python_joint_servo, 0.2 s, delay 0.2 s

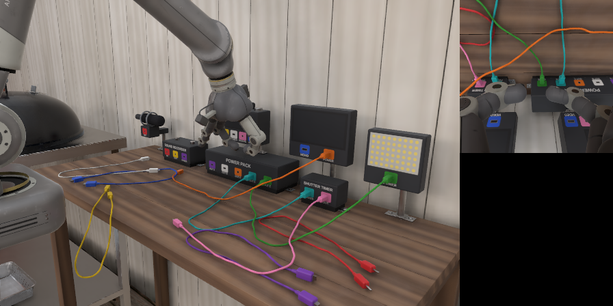R joints 8 11 -15 118 12 38 -135, 578 -157 154, 37 1 -93, 5 100 4, 25, tips 0 -25 158, 30 123 158, 0 23 160, -30 125 157. Torso joints 718. Base. Camera -116 -783 392, 70 67 -25, 69 -72 0
arm.servo_j([0.132, 0.200, -0.262, 2.054, 0.212, 0.665, -2.350])
arm.gripper.move(0.025)
arm.move_thumb(0.000, -0.025, 0.158)
arm.move_index(0.030, 0.123, 0.158)
arm.move_middle(0.000, 0.023, 0.160)
arm.move_ring(-0.030, 0.125, 0.157)
torso.move(0.718)
base.move(0.000, 0.000, 0.000)

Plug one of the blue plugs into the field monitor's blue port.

arm.servo_j([-0.123, 0.127, -0.336, 2.177, -0.052, 0.546, -1.652])
arm.move_index(0.030, 0.125, 0.157)
